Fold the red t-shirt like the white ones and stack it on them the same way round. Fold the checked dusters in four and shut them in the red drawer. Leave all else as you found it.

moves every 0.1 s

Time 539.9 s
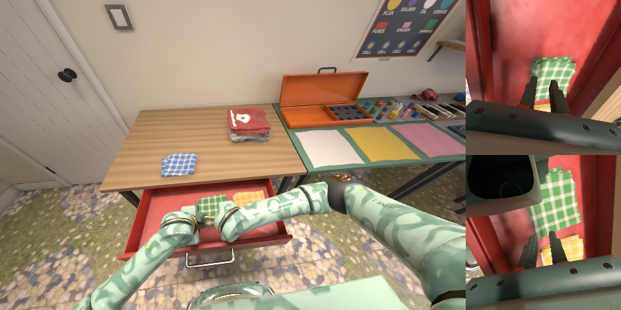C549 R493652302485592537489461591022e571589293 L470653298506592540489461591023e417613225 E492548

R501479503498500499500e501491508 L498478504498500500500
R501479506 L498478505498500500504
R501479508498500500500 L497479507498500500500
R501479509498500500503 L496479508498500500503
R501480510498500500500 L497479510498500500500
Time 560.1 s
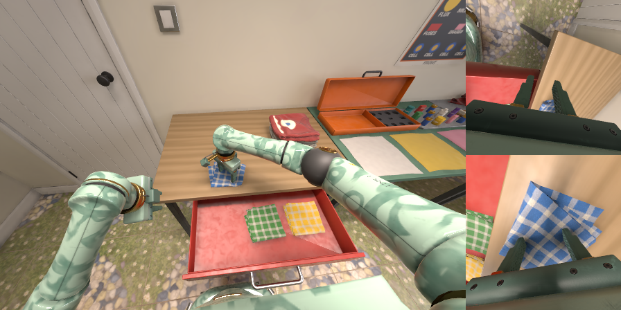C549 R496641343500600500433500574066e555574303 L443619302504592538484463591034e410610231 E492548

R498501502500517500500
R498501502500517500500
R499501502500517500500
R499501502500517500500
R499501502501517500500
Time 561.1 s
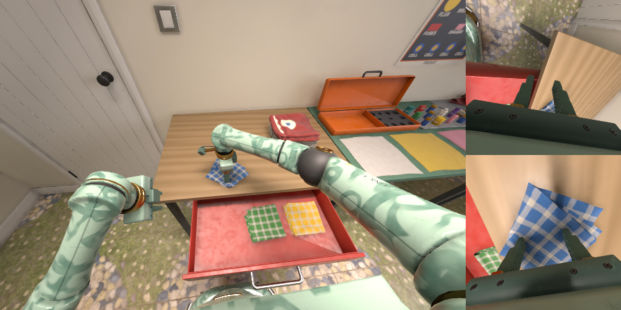C549 R495641345499600500486500599066e552574303 L443619302504592538484463591034e410610231 E492548

R498501501500517500500
R498501501500517500500
R498501501500517500500
R499501501500517500500
R499501501500517499500
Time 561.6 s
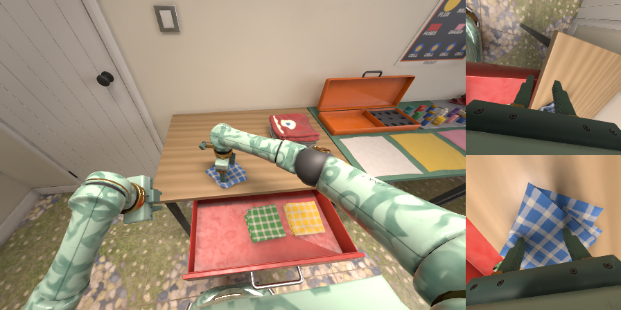C549 R493641346499600500516500599066e551574303 L443619302504592538484463591034e410610231 E492548

R499501501500517499500
R498501500500517500500
R498501500500518500500
R498501500500517500500
R498501500500517500500
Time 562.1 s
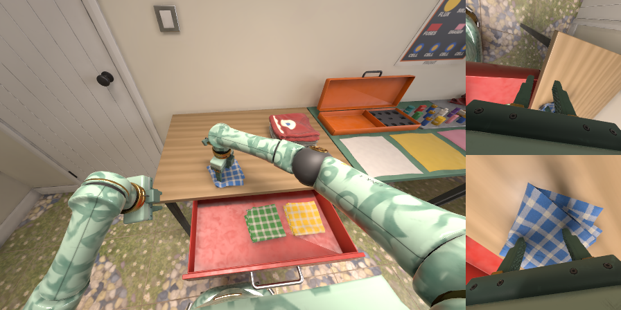C549 R492641346500600500545500589066e549573303 L443619302504592538484463591034e410610231 E492548

R499501500500517500500
R499501499500517500500
R499501499500517500500
R499501499500517500500
R499501499500517500500
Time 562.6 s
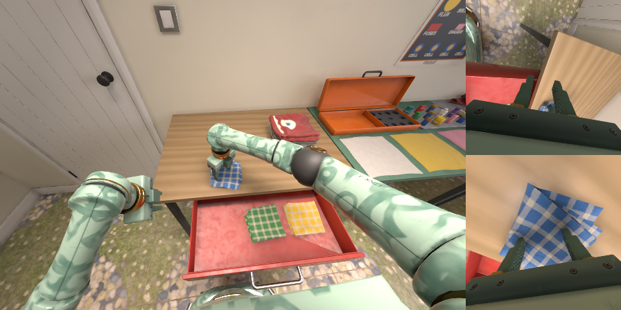C549 R492641346499600500569501572066e548573302 L443619302504592538484463591034e410610231 E492548

R498501499500517500500
R498501499500517500500
R498501499500517500500
R499502499500517500500
R499501498500517500500
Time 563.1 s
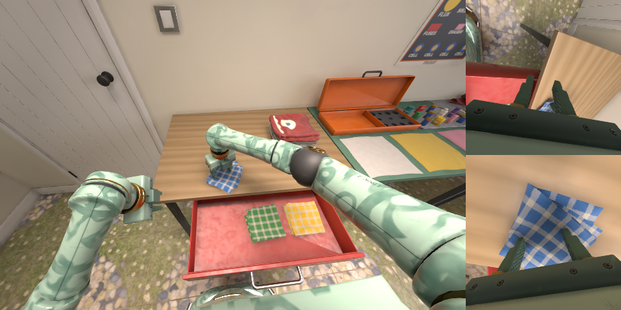C549 R491641346499600500588500548066e547573302 L443619302504592538484463591034e410610231 E492548

R498501498500517500500
R498501498500517500500
R498501498500517500500
R499502498499517500500
R499501498499517500500
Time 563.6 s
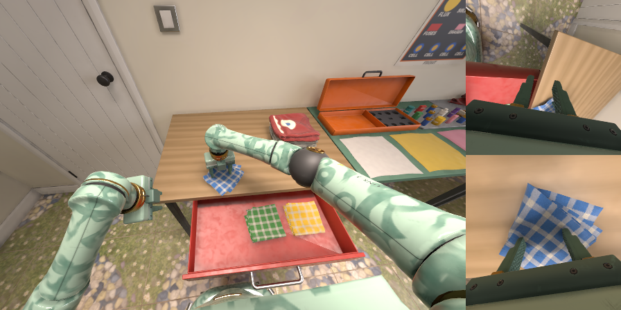C549 R490641345500600500598500520066e547574302 L443619302504592538484463591034e410610231 E492548

R498501498500517500500
R498501498500517500500
R499501497500517500500
R500501496500517500500
R500501496500517500500
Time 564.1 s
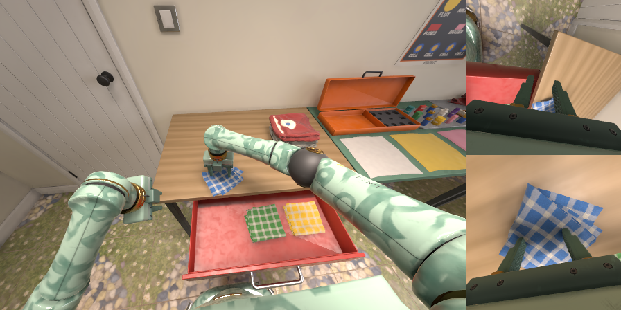C549 R489641344500600500599500490066e547574302 L443619302504592538484463591034e410610231 E492548

R500502495500517500500
R500502495500517500500
R500501494500517500500
R500501494500517500500
R500502495500514500500
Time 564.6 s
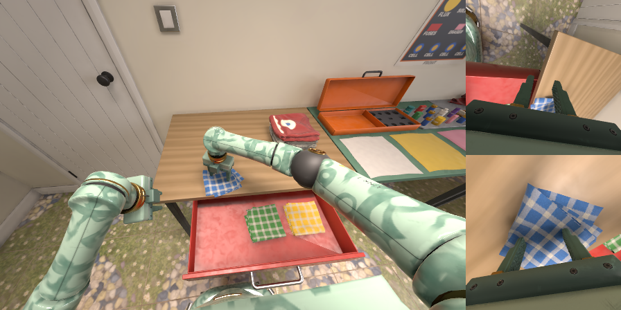C549 R489641341500600500592501461066e548575302 L443619302504592538484463591034e410610231 E492548

R500502497499510500500
R500502498499505500500
hold
hold
hold
R501501497
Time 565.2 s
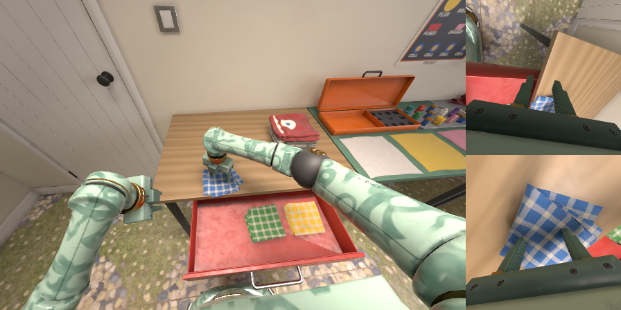C549 R488641341500600500588500453066e548575302 L443619302504592538484463591034e410610231 E492548

R501501495
R502501493
R502501491
R502501490
R502501490
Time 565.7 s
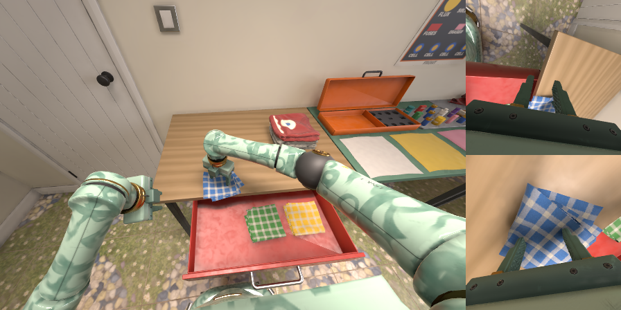C549 R489641337499600500588500453066e551576302 L443619302504592538484463591034e410610231 E492548

R502501491
R501501491
R501501493
R501501496
hold
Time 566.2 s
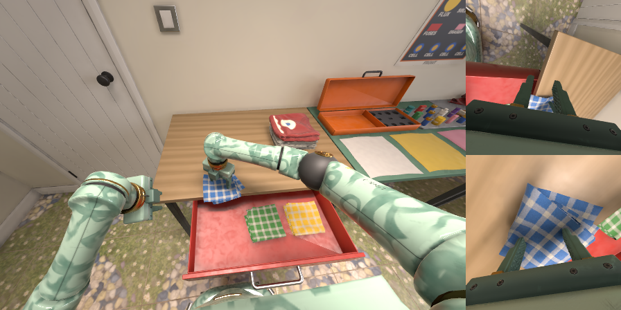C549 R489641334500600500588500453066e553577302 L443619302504592538484463591034e410610231 E492548

hold
R501496499500499500497 L500500501
R501490499500497500492 L501500502
R501484500501493500500 L502499503
R500481500501489500500 L503499504
R501483500501486499500 L503500506501500499500e507502502
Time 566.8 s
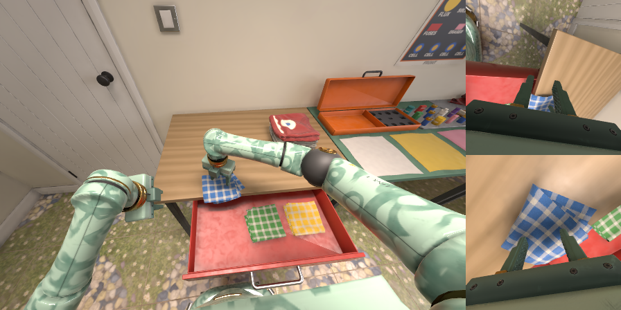C549 R490635334499600501592501461058e555574303 L444619304504592538484463591034e411610232 E492548

R502488500502484500500 L504501506
R504491500502483500500 L504501506502500500500
R505492500502483500497 L504500506
R505493500502483500500 L504501506
R506494500502483500495 L504502507501500500500
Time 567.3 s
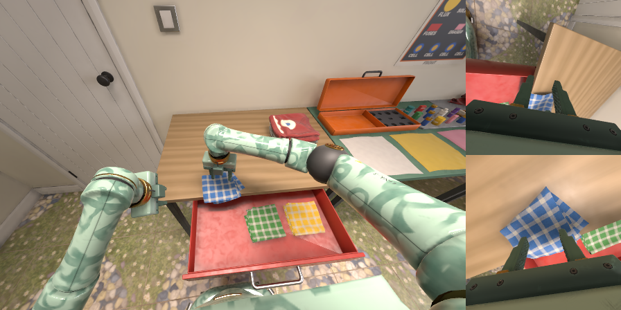C549 R491630334499600504600502491055e559573304 L446620307505591540483461591034e414611234 E492548

R508495499502483500500 L505502507502500500500
R508495499502483501500 L505502507502500501500
R508495499502483501500 L505502507
R507496499502483500496 L505502507502499500497
R507497500502483500500 L505502507
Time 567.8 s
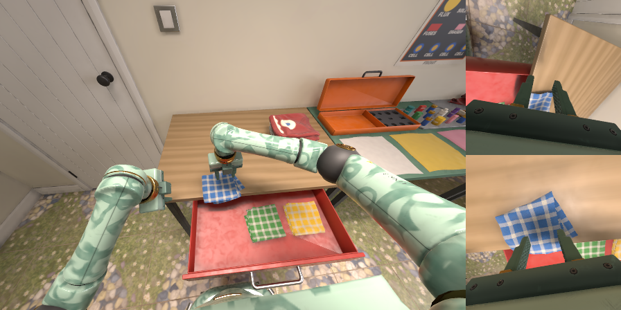C549 R495628333496600508598502522049e565573304 L448621311504590543483458589034e415611236 E492548

R507497500502483500500 L504502506501500500500
R508497500502483500500 L505501506501500500500
R507498499502483500497 L505502506502500500500
R506498499503484499500 L505502507502500500500
R506498500504484499500 L505501507502500501500
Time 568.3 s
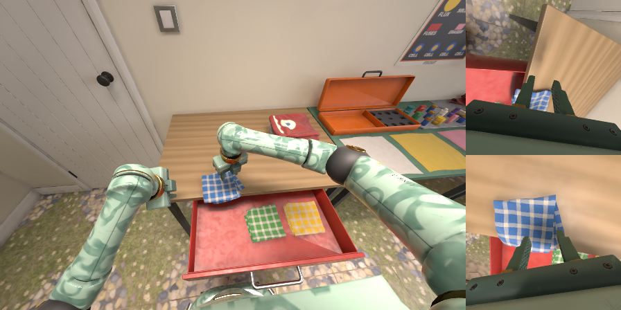C549 R499627333494599511586500551046e570573303 L451622315504589545483456588031e417611237 E492548

R506498500505483498500 L506501507502500501500
R507498500505483498496 L506502506502500500500
R506498500504484498500 L505502506502500500500
R506498500504484498500 L506501506502500500500
R507498500504484498500 L506501507502500500500
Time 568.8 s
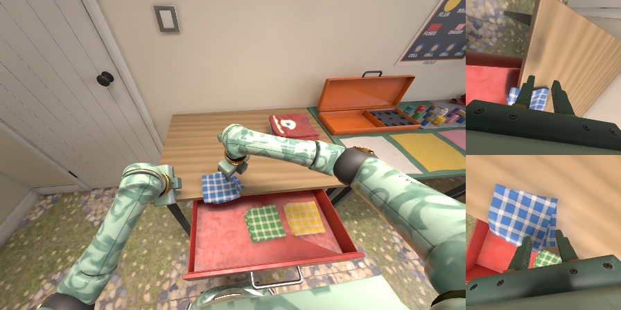C549 R502626334493598517567492574042e575574302 L454623318503588548483453587031e418611239 E492548

R507498500504483499496 L506501507502500500500
R506498500505484499500 L506502507502500500500
R506499500505484498500 L506502506502499500500
R506499500504484498500 L506502506502499500500
R506499500504483498497 L506501507502500501500
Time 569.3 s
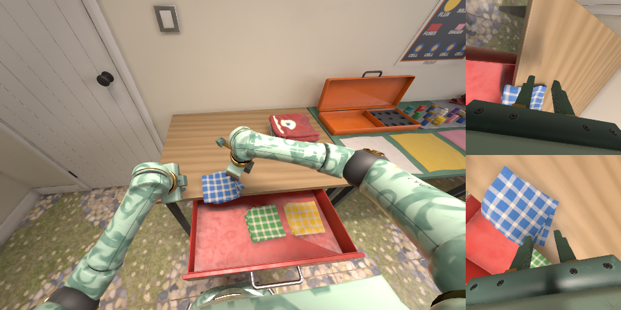C549 R506625334490597522542484589038e580574301 L457625322502586551482450585031e419611241 E492548

R506499500505483498500 L507501507502500501500
R506499500504484498500 L507502506502500500500
R505499500503487499500 L505501505502500500500
R504499500503491499500 L504501504
R502499500502495500500 L502500502501500500500
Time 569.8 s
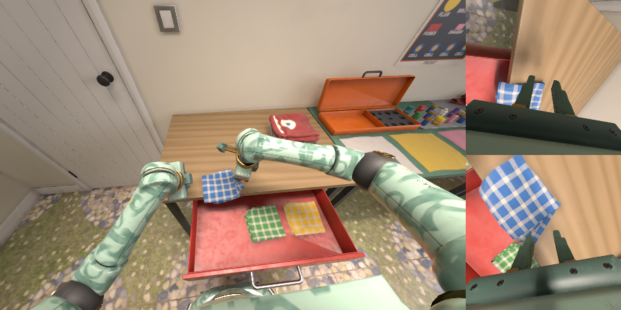C549 R508625334487596526517477596035e584574299 L460626325502585553483448584031e421610243 E492548

hold
R500500499
R500500499
B499500500
B491500499
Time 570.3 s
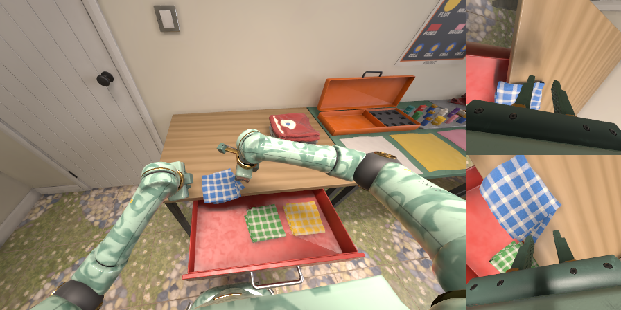C549 R508625334486596526516476596035e585574299 L460625326502584554483447583031e421610243 E492548

B476500499
B460500498
B451500498
B451501497
B458501498
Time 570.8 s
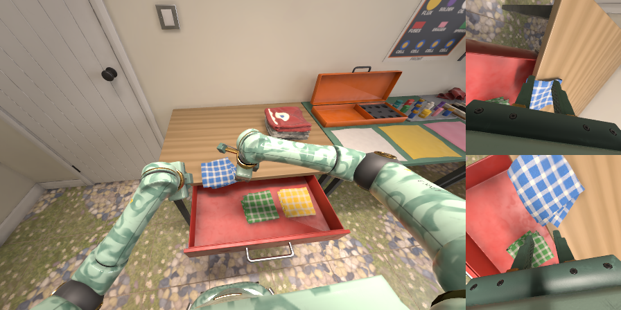C549 R508625334486595526516476596035e585574300 L460625326502584554483447583031e421610244 E492548

B471500498
hold
hold
hold
hold
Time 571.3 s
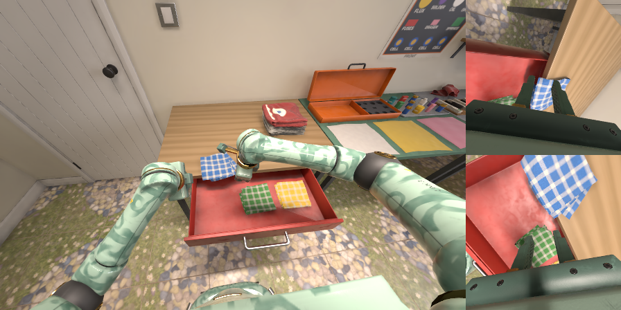C549 R508625334486596526516476596035e585574298 L460626325502584554483447583031e421610243 E492548

hold
hold
hold
hold
hold
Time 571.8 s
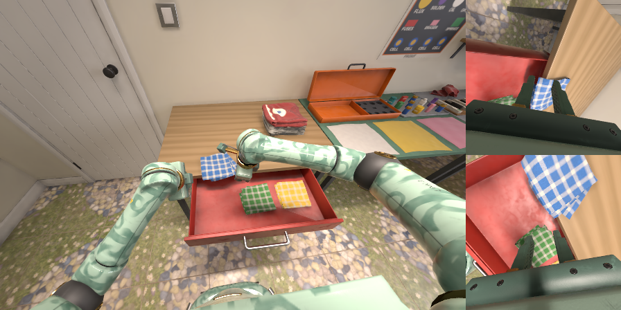C549 R508625334486596526516476596035e585574299 L460626326502584554483447583031e421610243 E492548

R500499499501499500500 L502502498503500501500
R500500500502499500497 L504506497506501501500
R500500500503498500500 L507510496509501502500
R500500499503498500500 L509511496512501503500
R501500499504497499500 L510513497514502504500
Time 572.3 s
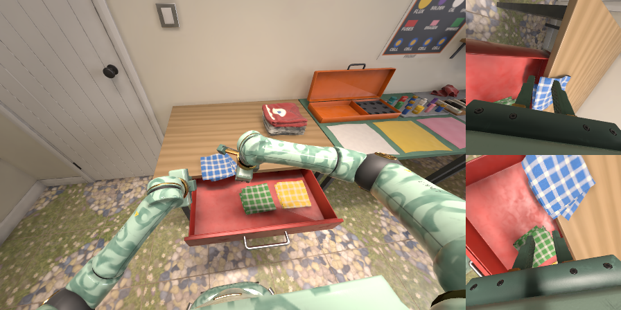C549 R508625334486595529514473595032e586575298 L463629324500577563485437577031e418611238 E492548

R501500498504497499500 L509512499514502504500
R501500498504497500500 L509512501514502503500
R501501498504497500500 L509511502514502503503
R501501498506497499500 L510511503514502503500
R501501499508496499497 L509511505513501503500
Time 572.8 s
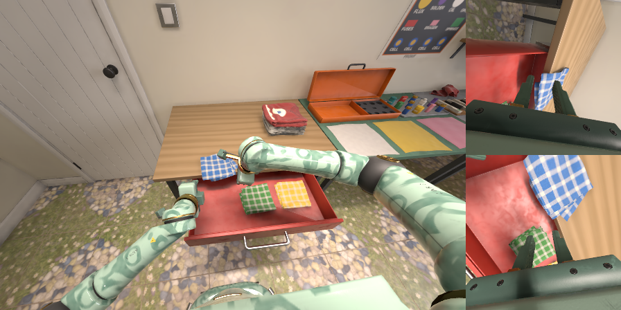C549 R509626333485592536508465593032e587576297 L468636325498559581492419559034e415611233 E492548

R501502499510496499500 L509511508513501502500
R502503498512496499500 L510510511513500501500
R502503498513495499500 L509509513513500501500
R502504498513495499500 L507508514513500502500
R502504498513497499500 L505508516510500502500
